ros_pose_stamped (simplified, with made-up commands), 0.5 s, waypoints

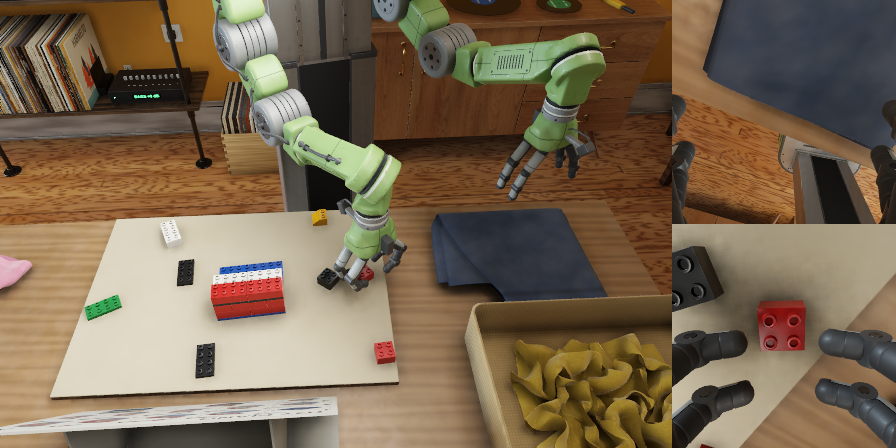R 499 -41 39, 0 0 -100, -42 91 0, 42, tips 19 -29 130, 18 29 130, -18 28 131, -18 -28 130. L 427 328 143, 0 0 -100, 20 -98 0, 126, tips 18 74 147, 18 -74 147, -18 -74 147, -18 74 147. Base. Camera 1120 -236 824, -69 15 -71, 23 97 -2
right_pose: {position: {x: 0.4990, y: -0.0406, z: 0.0391}, orientation: {x: 0.215, y: -0.977, z: -0.001, w: 0.001}}
right_gripper: {position: 0.0417}
right_thumb: {thumb_x: 0.0190, thumb_y: -0.0289, thumb_z: 0.1304}
right_index: {index_x: 0.0184, index_y: 0.0287, index_z: 0.1304}
right_middle: {middle_x: -0.0184, middle_y: 0.0283, middle_z: 0.1306}
right_ring: {ring_x: -0.0184, ring_y: -0.0282, ring_z: 0.1302}
left_pose: {position: {x: 0.4271, y: 0.3275, z: 0.1428}, orientation: {x: 0.995, y: 0.103, z: -0.001, w: 0.002}}
left_gripper: {position: 0.1261}
left_thumb: {thumb_x: 0.0184, thumb_y: 0.0740, thumb_z: 0.1466}
left_index: {index_x: 0.0184, index_y: -0.0741, index_z: 0.1465}
left_middle: {middle_x: -0.0184, middle_y: -0.0741, middle_z: 0.1465}
left_ring: {ring_x: -0.0184, ring_y: 0.0741, ring_z: 0.1465}
base: {forward: 0.0000, left: 0.0000, turn_left: 0.000}

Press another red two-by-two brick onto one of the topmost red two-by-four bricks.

right_pose: {position: {x: 0.4993, y: -0.0413, z: 0.0247}, orientation: {x: 0.214, y: -0.977, z: -0.001, w: 0.000}}
right_gripper: {position: 0.0418}
right_index: {index_x: 0.0184, index_y: 0.0290, index_z: 0.1305}
right_middle: {middle_x: -0.0184, middle_y: 0.0284, middle_z: 0.1307}
right_ring: {ring_x: -0.0184, ring_y: -0.0280, ring_z: 0.1303}
left_pose: {position: {x: 0.4271, y: 0.3277, z: 0.1427}, orientation: {x: 0.995, y: 0.103, z: -0.001, w: 0.002}}
base: {forward: 0.0001, left: 0.0001, turn_left: 0.000}
